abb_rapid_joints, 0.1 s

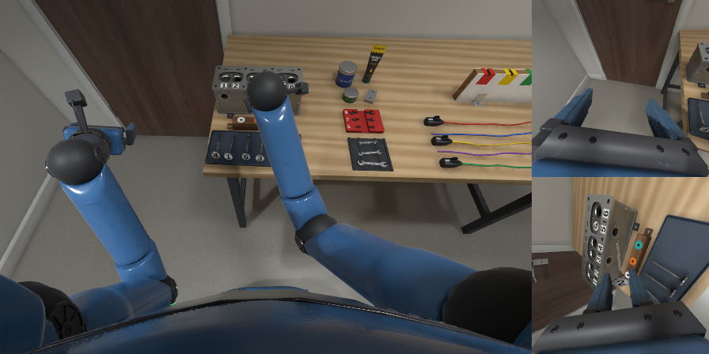R joints -27 29 110 -16 -99 -95, 626 -6 177, 67 3 -74, -68 -38 -63, 30. L joints 18 7 144 -1 -93 161, 514 366 211, 80 29 -53, 15 -94 -29, 94. Torso joints 541. Camera 98 -2 671, 51 -1 -86, -3 -100 0
T_ROB_R: MoveAbsJ [-27.0,29.2,109.9,-16.2,-99.2,-94.7], vmax, fine, tool0;
T_ROB_R: g_MoveTo 30.4;
T_ROB_L: MoveAbsJ [18.5,7.3,143.6,-1.4,-92.8,160.6], vmax, fine, tool0;
T_ROB_L: g_MoveTo 94.0;
Set_torso [541.4];

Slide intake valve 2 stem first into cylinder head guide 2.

T_ROB_R: MoveAbsJ [-26.8,37.6,100.9,-13.8,-99.8,-76.9], vmax, fine, tool0;
T_ROB_R: g_MoveTo 0.4;
T_ROB_L: MoveAbsJ [18.5,7.3,143.6,-1.3,-92.9,160.6], vmax, fine, tool0;
